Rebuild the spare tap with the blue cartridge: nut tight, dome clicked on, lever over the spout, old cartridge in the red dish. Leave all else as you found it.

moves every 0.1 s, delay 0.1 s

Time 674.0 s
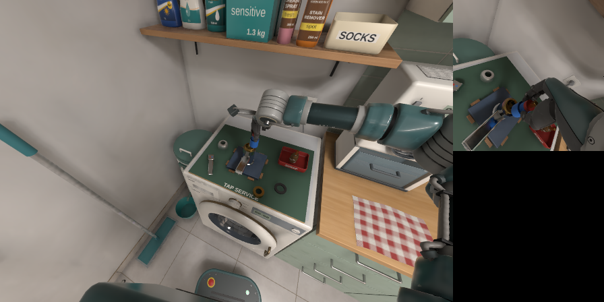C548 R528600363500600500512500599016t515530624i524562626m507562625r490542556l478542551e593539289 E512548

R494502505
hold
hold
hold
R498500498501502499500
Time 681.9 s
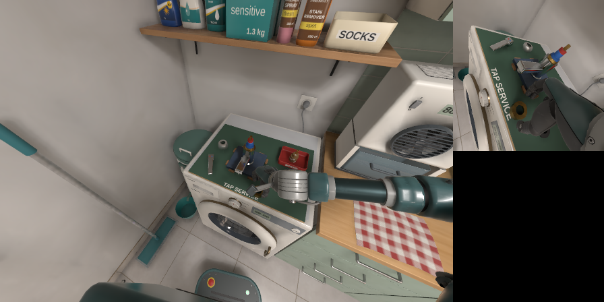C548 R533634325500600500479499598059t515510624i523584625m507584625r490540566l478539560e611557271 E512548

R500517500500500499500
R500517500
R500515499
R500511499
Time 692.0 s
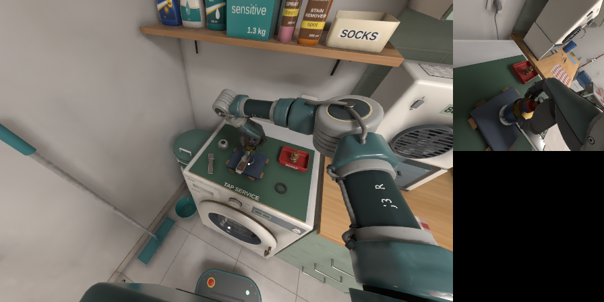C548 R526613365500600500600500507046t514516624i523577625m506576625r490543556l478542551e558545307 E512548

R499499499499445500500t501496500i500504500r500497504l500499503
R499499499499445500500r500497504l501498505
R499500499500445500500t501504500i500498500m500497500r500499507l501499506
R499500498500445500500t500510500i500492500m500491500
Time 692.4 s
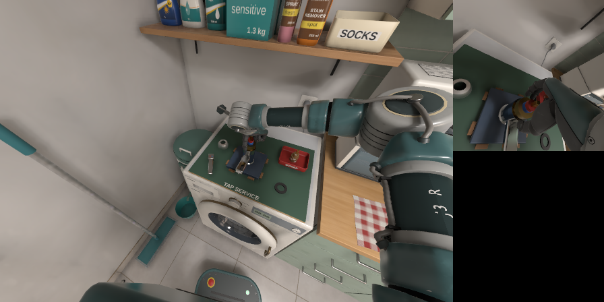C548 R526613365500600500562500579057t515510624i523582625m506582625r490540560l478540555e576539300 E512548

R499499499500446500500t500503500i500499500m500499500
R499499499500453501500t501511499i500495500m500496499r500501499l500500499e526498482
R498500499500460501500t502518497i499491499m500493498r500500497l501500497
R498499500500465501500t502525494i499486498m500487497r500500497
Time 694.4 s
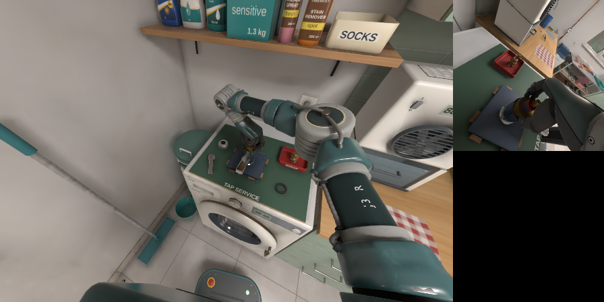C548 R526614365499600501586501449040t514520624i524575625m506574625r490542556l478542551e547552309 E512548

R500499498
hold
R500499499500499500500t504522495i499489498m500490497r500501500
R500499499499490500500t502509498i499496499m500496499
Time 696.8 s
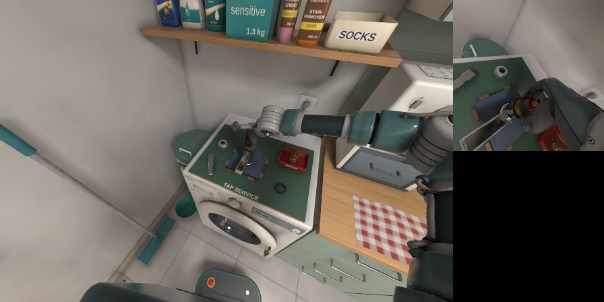C548 R526614365499600499501501600040t513521624i524576625m506575625r490540560l479540554e589541292 E512548

R499499500500557499500
R499499501500557499500
R499499501500557499500r499501499l500501499
R499499500500557499500
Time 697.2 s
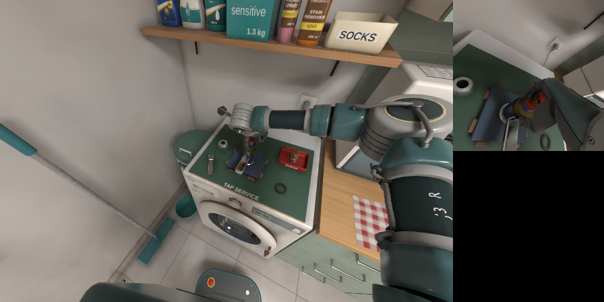C548 R526615365498600499575502566040t514520624i524575625m506574625r490541557l479540552e573543302 E512548

R499499500500557499500
R500499500500557499500t505526493r500501499l500501499e456514511
R500499500500557499500
R500499499499555499500t505524494i498490498m500490497
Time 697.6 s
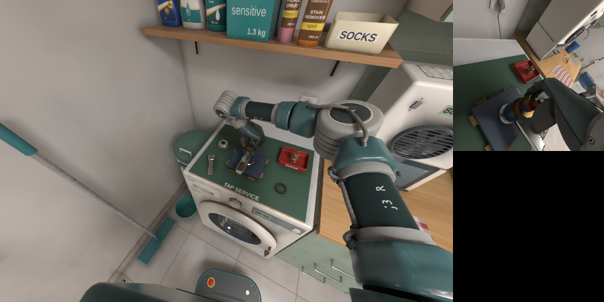C548 R526615365498600500599502489040t514520624i524575625m506574625r490542556l478542551e556549308 E512548

Rt503511498i499495499m500495499
R500499499500497499500t500499500i501500500m500499500r500499501l500499501
R501499499501469500500i500501500m500501500
R502499499501453500500t499498500i500501500m500501500
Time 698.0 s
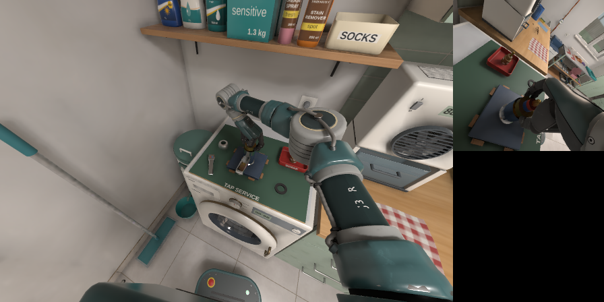C548 R526615365499600499587501450042t514519624i524576625m506575625r490542556l478542551e547553309 E512548

R501499498500446500500t500498500i500502500m500502500
R500499498500445500500t500497500i500504500m500504500
R500499498500445500500t501493500i500506500m500506500r500500502l501499503
R499499499500445500500i500504500r500499506
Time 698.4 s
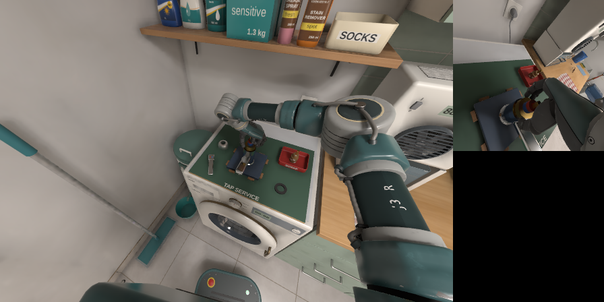C548 R526615365499600500597501524048t514515624i524578626m506578625r490541557l478541552e562545306 E512548

R499500499500445500500t501497500
R499500498500445500500t501503500i499499500m500499500r500499506l501499506
R499500498500445500500t500509500i499493500m500493500r500500504
R498499499500445501500t500504500i500496500m500496500
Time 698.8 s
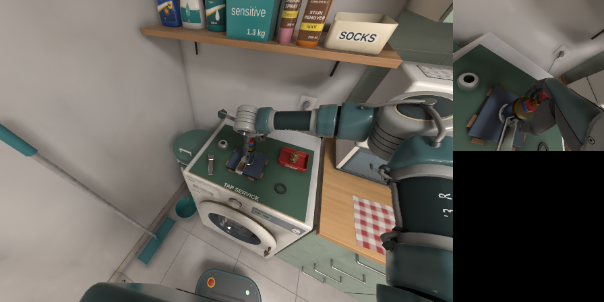C548 R526615365499600499548501588057t515511624i524582625m506582625r490540563l479540556e580540298 E512548

R499499499500451501500t500508499i500496499m500496499r500501500l499500500
R499500499500459501500t501516498i499492499m500493498r500500497l500500497e518499486
R499500499500464501500t502524495i499487498m500489497r500500497
R498499500501482501500r500500497l501501497
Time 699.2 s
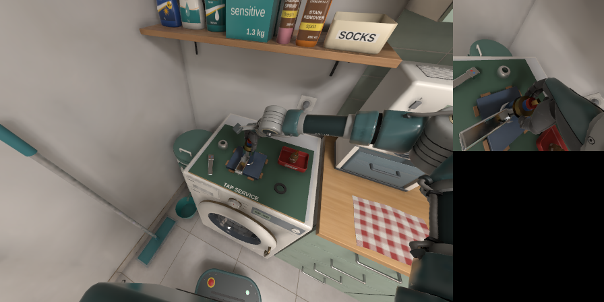C548 R526615365500600499476501597042t515521624i524578625m506577625r490541565l478539558e592539290 E512548

R498500500501508501500t502523494i499485498m500487497r500500497l501501498
R498500499499531500500r500500497l501501498e491504508
R498500500499547500500r500500497l500500498e484508514
R498500500500554500500r500500497l500500498
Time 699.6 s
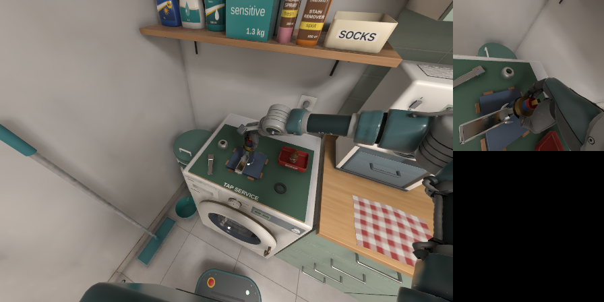C548 R526614365499600499480501598040t514521624i524576625m506575625r490540561l479540555e592540291 E512548

R499500500500556499500
R499500500500557499500t505524493r500501498l500501498
R499500500500557499500
R500500500500557499500
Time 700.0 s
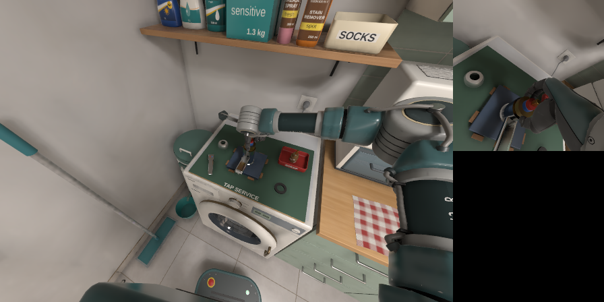C548 R526615365498600500558501582040t513520624i524575625m506574625r490541558l479541553e578542300 E512548

R500499500499556499500t505526493m500490497r499501499l500501499
R500499500499556499500
R500500500499557499500e454511511
R500499500500557499500r500501499
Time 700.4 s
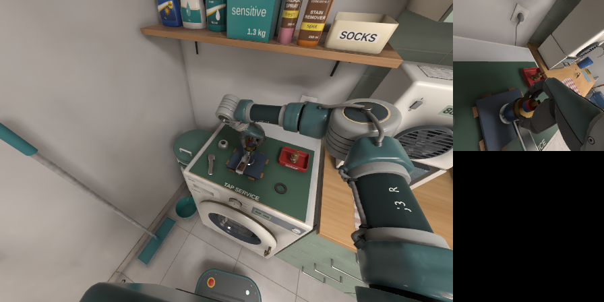C548 R526615365498600500599502512040t514520624i524575625m506574625r490542557l478542551e561548307 E512548

R500499499500556499500
R500499499499542500500
R500499498499520500500e482505502
R501499498
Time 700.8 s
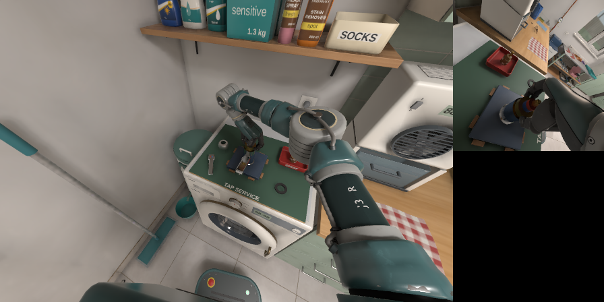C548 R526615365499600500581501441040t513520624i524575626m506574625r490542556l478542551e545554309 E512548

hold
Rt506525494i498488498
R501499498500493500500t503512498i499494499m500495499
R501500499500480500500t499500500i501500500m500501500e514500499
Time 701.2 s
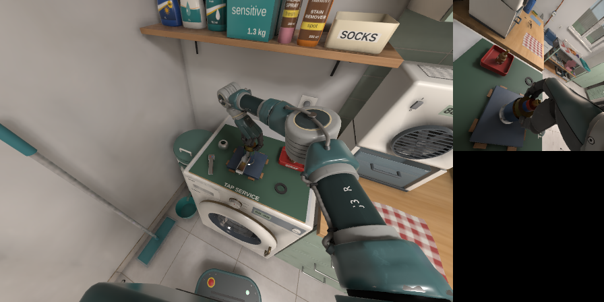C548 R526615365499600500578501438040t514520624i524575626m506574625r490543556l478542551e544553309 E512548

R502499500500466500500t499499500i500501500
R502499500500454500500t499499500i500501500m500502500
R501500499500447500500t500499500i500502500m500502500e534476493
R500500497500444500500t499498500i500504500m500503500
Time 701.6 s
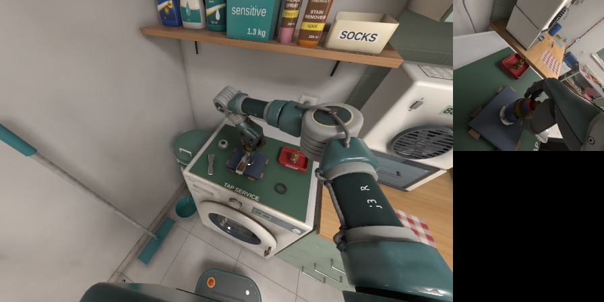C548 R526615365499600500598501480045t515517624i524576626m506576625r490543556l478542551e553549308 E512548

R500499497500444500500t500493500i500506500m500506500r500498503l500500502e541487488
R500499498500445500500r500498506l501498505
R499499499500445501500t501497500r500499505l500499503
R499500499500445501500t501502500i499499500m501500500r500500507l500498505
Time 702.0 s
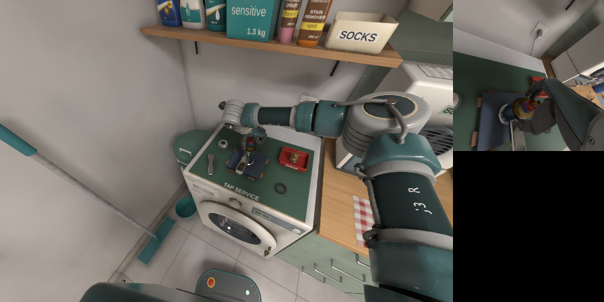C548 R526615365499600500580501559056t514511624i524582626m506582625r490541559l478541553e571542303 E512548

R499500499500445500500t500508500i499493500m501494500l500498505
R498500499500445500500i500492500m500492500l501499504
R498499499500450501500t500508500i500497500m500497500r500500501l501500501
R499499499500458501500t501515498i499494499m500495499r500500497l501501498e518497486
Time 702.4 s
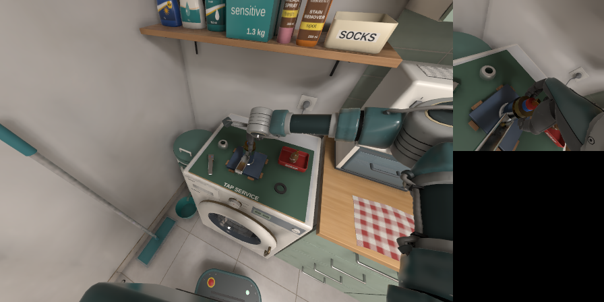C548 R526615365500600499510501599046t515516624i524578626m507577625r490541566l478539559e588540294 E512548

R499500499500463501500t502523495i499489498m500490497
R498499500i499487498m500489497r500500497l501500497
R498499499501506501500t502523494i499484497m500486497r500500497l500500498
R497500499500529500500l500500498e494505506
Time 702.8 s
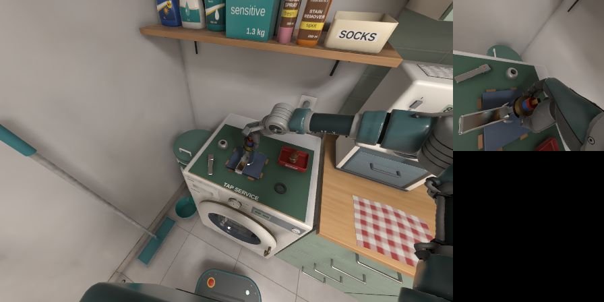C548 R526614365500600499461501592040t515522624i523578626m506576625r490541563l479540557e593539289 E512548

R498500499499545500500r500500497l500500498
R498499500500554500500t504524493m499487496l500501498
R499500500500557499500t505524493r500501497l500501498
R499499500500557499500
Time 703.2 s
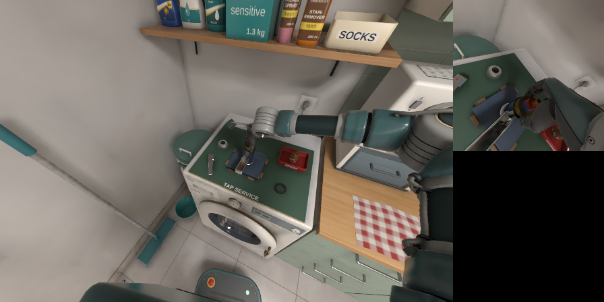C548 R526615365498600499518501598040t513521624i524576625m507575625r490540560l479540554e587541294 E512548

R499499500500557499500t505525493r500501498l500501498
R499499501500557499500
R500499501500557499500
R500499500500557499500i499488498m500490497r499501499
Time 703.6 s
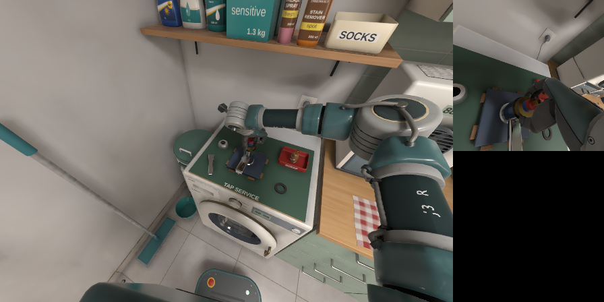C548 R526615365498600499585502553040t514520624i524575625m506574625r490542557l478541552e570544304 E512548

R500499500500557498500e454515512
R500499500500557498500
R500499500500557499500
R500499499500538499500t503513498i499494499m500494499e471511503
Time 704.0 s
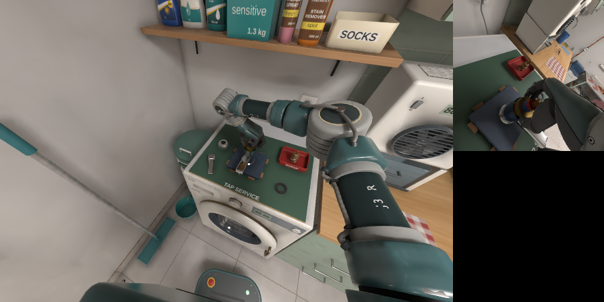C548 R526615365499600500596501473040t513520624i524575625m506574625r490542556l478542551e552550309 E512548

R501499498500504499500t500499500i500499500m500499500
R501499499500474500500t500498500i500501500m500500499
R502499499500455500500t500498500i500501500m500501500
R501499499500447500500t500499500i500502500m500502500
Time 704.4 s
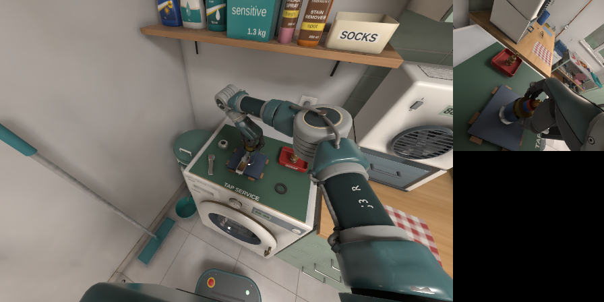C548 R526615365499600500592501460043t513518624i524576626m506575625r490542556l478542551e549551309 E512548

R500499498500445500500t500499500i500503500m500503500
R500499498500445500500t501493500i500506500m500506500r500500502l500499501e542490488
R500499498500445500500i500504500r500498506l501497503
R499500499500445501500t501496500l501498505
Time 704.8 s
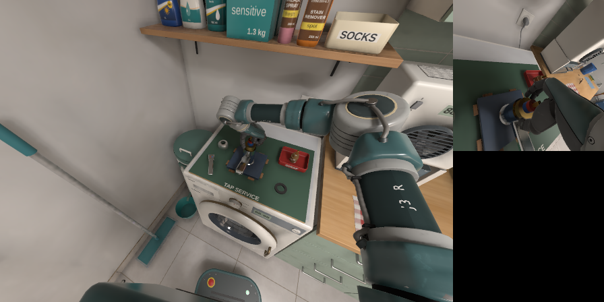C548 R526615365499600499592501540051t514514624i524580626m506579625r490542557l478541552e566543305 E512548

R499500499500445501500t501500500r500500503
R498500498500445500500t501508500i500494500m500494500r500500505l500500505
R498499498501445501500t500512500i500489500m500490500
R499499499501450501500t500507500i500497500m500497500r500499502l500500502e531501479
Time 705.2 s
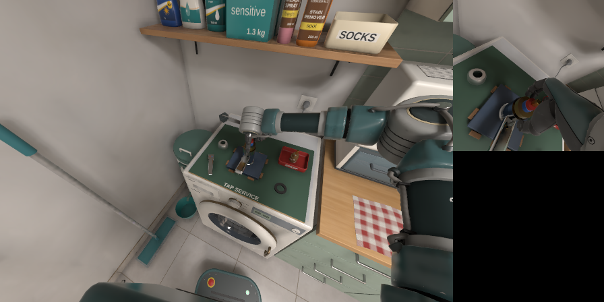C548 R526615365500600499532501595053t515512624i524581626m506581625r490541563l479539557e584541297 E512548

R500500499500457501500t501513498i499494499m500495499r500500498l501501498e519495485
R498500498500462501500t502520495i499489498m500492497r500500497
R498499500500477501500t501521495i499486498m500489497r500500497l501501497
R498499500500503501500t502522494i499483497m500486496r500500497
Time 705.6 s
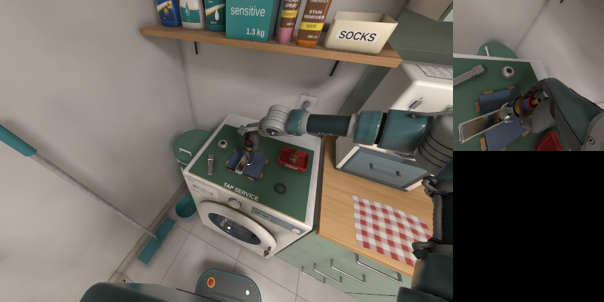C548 R526615365500600500466500594041t515522624i524578626m506576625r490540564l479540557e593539289 E512548

R497500499499528500500r500500497l500500498e492503507
R497500499499545500500m500487497r500500497l500500498e485508513
R498499499500553500500t503523494i498485497r500501497l500500498
R498499500500556499500
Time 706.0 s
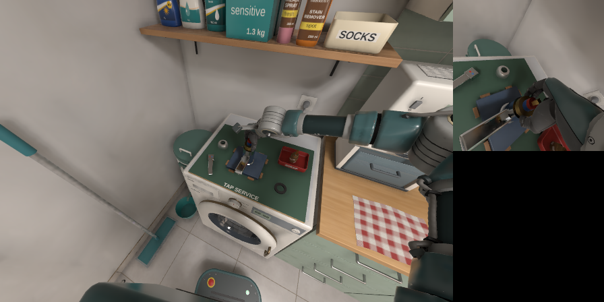C548 R526615365499600499496501600040t513521624i525576626m506575625r490540560l479540555e590541292 E512548

R499499500500557499500t504524494r500501497l500501498
R499499500500557499500
R499499500500557499500
R499499500500557499500t505525494i498487498m500489497r500501499l500501499
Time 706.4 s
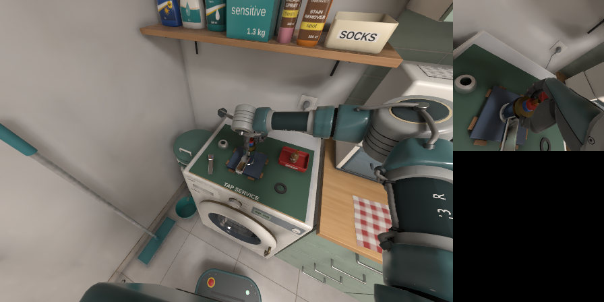C548 R526615365498600500570502571040t513520624i525575625m506574625r490541557l478541552e575543302 E512548

R499499500500557499500
R500499500499557499500e456515511
R500499500499557499500t506523494i498489497m500490497r500501499
R500499500500557499500t506522495i498490498m500491498
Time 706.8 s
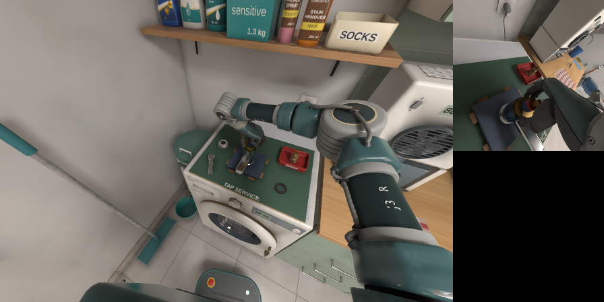C548 R526615365498600500600502496040t513520624i524574626m506574625r490542556l478542551e557549308 E512548

R500499499500547500500e464511504
R500499498500525500500t507524494i498488498m500490497
hold
hold
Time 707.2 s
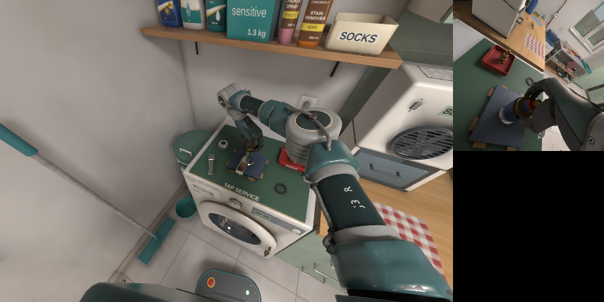C548 R526616365499600500579501438040t514520624i524575626m506574625r490543556l478542551e544554309 E512548

R501499499t505525493i498487497m500489496
hold
hold
R501499499500489500500t503514498i499492499m500494499
R501499499500474500500t500501500i500499500m500499500
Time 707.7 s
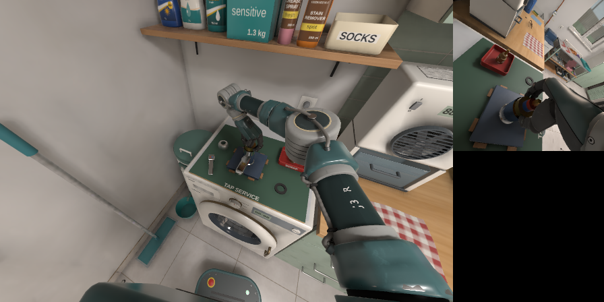C548 R526616365499600500580501439040t515520624i523575625m506574625r490543556l478542551e544554310 E512548

R502499500500460500500t499499500i500501500m500501500e526488497
R502499500500450500500t500499500i500501500m500502500
R501499499500446500500t500499500i500503500m500502500
R500499497500445500500t500499500i500503500m500503500e539485490
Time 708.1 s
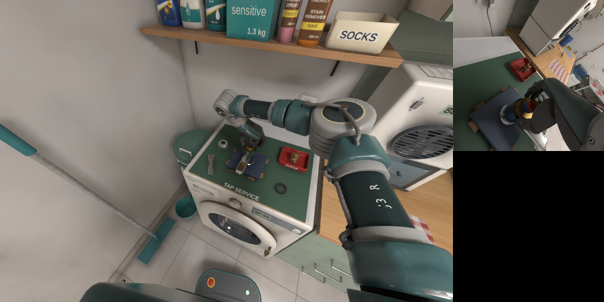C548 R526615365499600500600501499045t515516625i523577626m506576625r490543556l478542551e555548308 E512548

R499500497500445500500t499494500i500506500m500506500r500499502l500499501
R499500498500445500500i500504500r500498506l501498505
R499500499500445500500t500496500r500499505l500499503
R499499499500445501500t500505500i500497500m500497500r500499508l501498507
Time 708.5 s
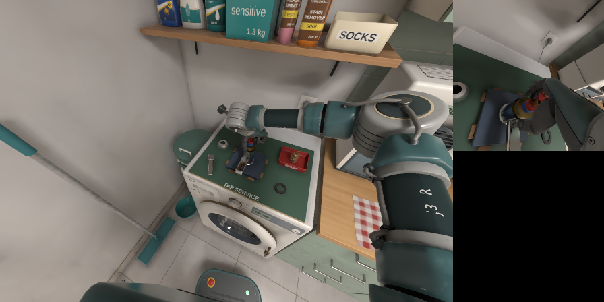C548 R526615365499600499568501573056t515511625i523582626m506582625r490541560l478540554e572541303 E512548

R499500499500445501500t500510500i500491500m500490500
R499500499500446501500t500505500i500498500m500498500l501499503
R499500499500453501500t501516497i500493499m500493498r500500499l500501499e525499482
R498499498500461501500t502527492i499486497m500488496r500500497l501500497
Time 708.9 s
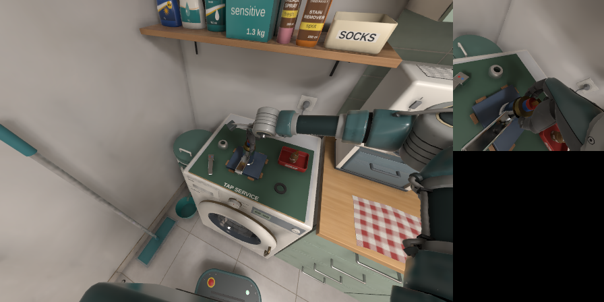C548 R526615365500600499494501600045t515518625i523578626m506577625r490540566l479539559e589540293 E512548

R498499499501467501500t503534489i499481496m500482495l501500497
R498498499501489501500i498481496r500500497
R497498499500516500500t504533488i498479495m500481494r500500497l500500498
R497499499499537500500r500500497l500500498e489506510
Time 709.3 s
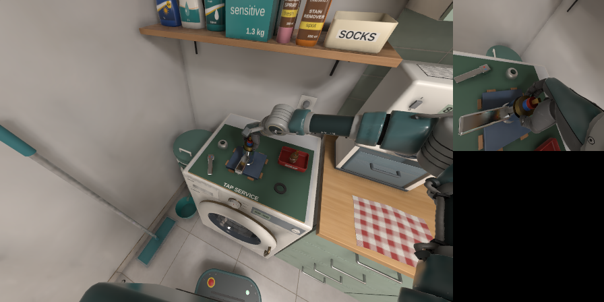C548 R526615365499600499465500594039t513522624i524577625m506575625r490540562l479539556e593540289 E512548

R498499499500550500500t506531490i498481496m500482495r500500497l500500498
R498499500500556500500t507529491i498483496m500484495r500500497l500501498
R498499501500557499500t506526492i497484497m500486496l500501498
R498499501500557499500t505523494i498486498m500488497r500501498l500501498
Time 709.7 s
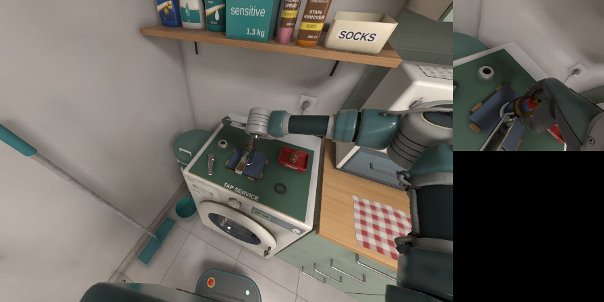C548 R526615365498600499536502593039t514522624i525576625m506574625r490540559l479540553e585542295 E512548

R499499501500557499500t504521495i498488498m500490497
R499499501500557499500t504520495i498490498m500491497r499501499l500501499
R499499501500557498500t504519496i498491498m500493498r499501499
R499499500500557498500t505519496l500501499
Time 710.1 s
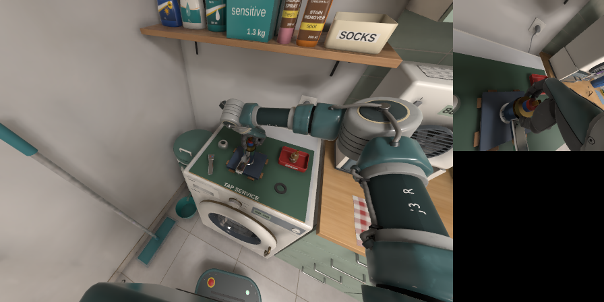C548 R526615365498600499593502537040t514520624i523575625m505574625r490541557l478541551e568545305 E512548

R499499500500557499500t506525493i499489498m500490497r500501499e456515510
R499498500500557499500t506529492i499487498m500488497r500501499
R500498500500554499500t505524494i499489498m501490497e459514505
R500499499500525499500t502509499i499495499m500496499
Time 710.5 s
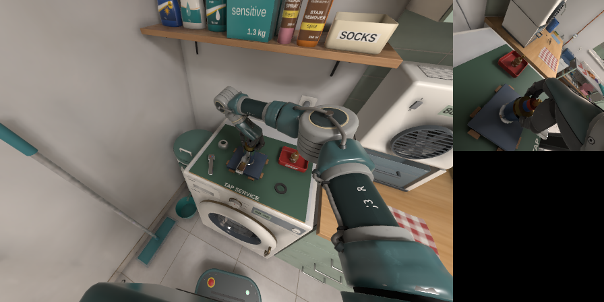C548 R526616365498600499590502456039t514521624i524576625m505574625r490542556l478542551e550552309 E512548

R501498499500491499500t500499500i499500500m500500499r500499501e506500499
R502498499501465499500t500498500i500501500m500501500
R502499499501451500500t500498500i500501500m500501500e531479496
R500499498500446500500t500498500i500502500m500502500
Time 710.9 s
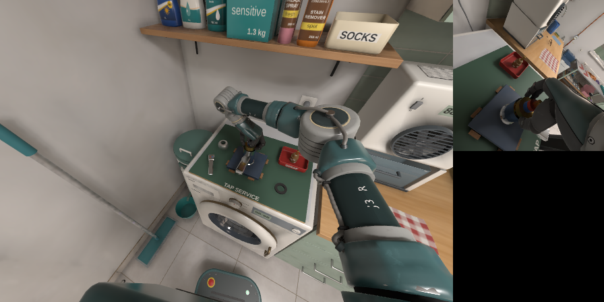C548 R526615365499600500597501477044t514517624i523577625m505576625r490541557l478542551e551552309 E512548

R500499498500445500500t499495500i500505500m500505500r500500501l500499501e539485490
R500499498500445500500t500493500i500505500m501506500r500498503l501497503
R500500498500445500500t501495500r500499506l501498505
R499500498500445500500t501498500r500500504
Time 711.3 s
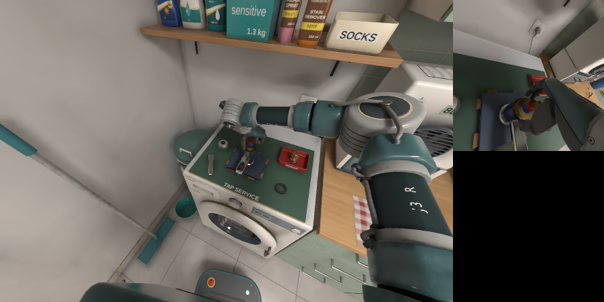C548 R526615365499600499583501556055t514511624i523582625m506581625r490540559l479539553e567543304 E512548

R498499499500445501500t501504500i500498500m501498500r500500506l500500506
R498499499500445501500t501510500i501492500m500492500
R499500499501446501500t501503500i500499500m500499500r500500503
R499500499501453501500t501513498i500494499m500494499r500501499l500500499e525498482
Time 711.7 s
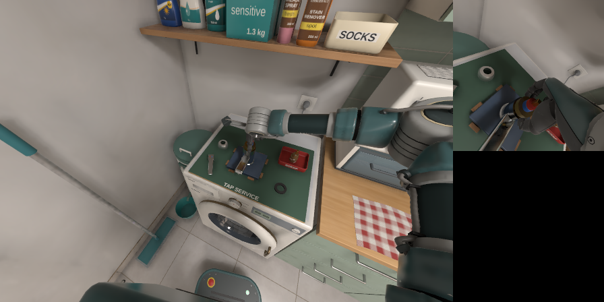C548 R526615365499600499514501599046t515517624i524578626m506577625r490540566l479539559e585540296 E512548

R499500499500460501500t500502500i500499500m501500500r500500501l501500500
R498499499500466500500t499503500i501500500m500501500r500500501
R498499500501487501500t500510498i499494499m500494499r500500499l501500500
R500499500500513500500t501524494i499487498m499486497r500500497l500500498
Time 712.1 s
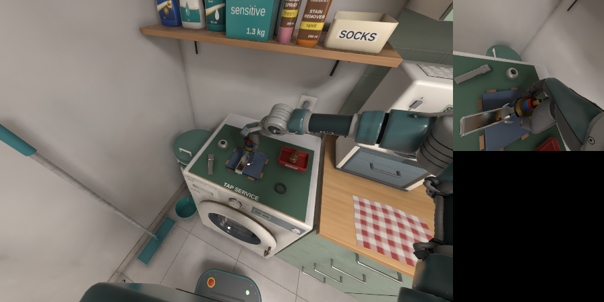C548 R526615365499600499460500592044t516519624i524578625m506578625r490540566l479539559e593539289 E512548

R499500499499535500500t503535488i498482496m499482495l500500497e492507508
R499500500500549499500r500500497
R500499500500555499500t503535488i498481496m500481494r500500497l501500497
R500499501500556499500r500500497
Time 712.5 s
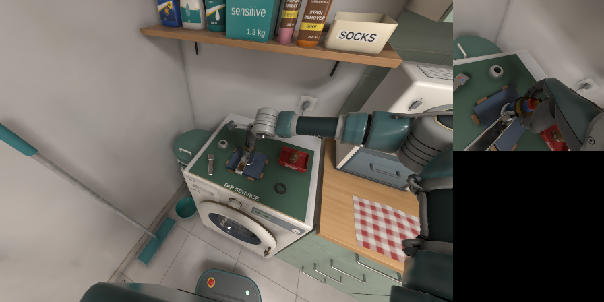C548 R526615365499600499514501599039t516522624i524576625m506576625r490540562l479539556e589542293 E512548

R500499501500556499500t503534489i498483497m500483495r500500497l501501498
R500499500500556499500t503531490i498486497m499486496r500500497l500500498
R500499500500556499500t502529491i498487497m499487496l500500498
R501499500500556499500t502525493i498489498m499489497r500501498l500501498
